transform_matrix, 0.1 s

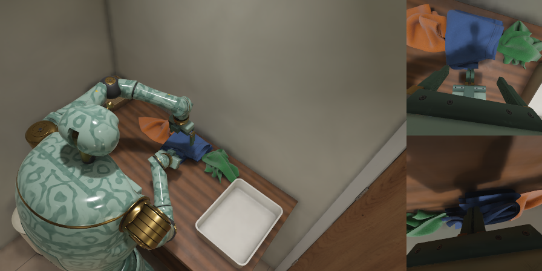R 529 37 45, 75 12 -65, -16 99 -2, 3. L 553 31 184, 10 -1 -99, -1 -100 0, 110. Base. Camera -182 -524 1249, 57 34 -75, 61 -79 10
right matrix: -0.636 -0.165 0.754 0.529 -0.118 0.986 0.116 0.037 -0.762 -0.015 -0.647 0.045; gripper: 0.003
left matrix: 0.995 -0.011 0.102 0.553 -0.011 -1.000 -0.005 0.031 0.102 0.004 -0.995 0.184; gripper: 0.110
base: 0.000 0.000 0.000

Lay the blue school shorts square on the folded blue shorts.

right matrix: -0.639 -0.166 0.751 0.527 -0.118 0.986 0.118 0.037 -0.761 -0.013 -0.649 0.050; gripper: 0.005
